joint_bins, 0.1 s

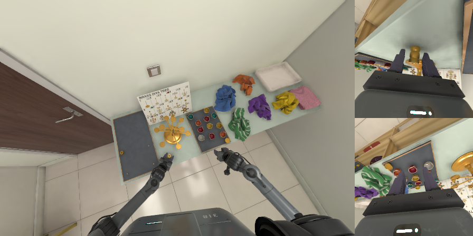R joints -37 39 -11 118 -17 -52 52, 266 -301 190, 35 0 -94, 0 100 0, 46. L joints -14 14 -47 69 12 -9 11, 280 52 28, 57 -35 -74, 52 86 0, 46. Torso joints 725. Base. Head -6 69. Camera 216 -6 1033, 36 -4 -93, -10 -99 0

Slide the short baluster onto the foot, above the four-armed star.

128 128 128 128 128 128 128 124 128 128 128 128 128 128 128 124 128 128 128 128 128 128
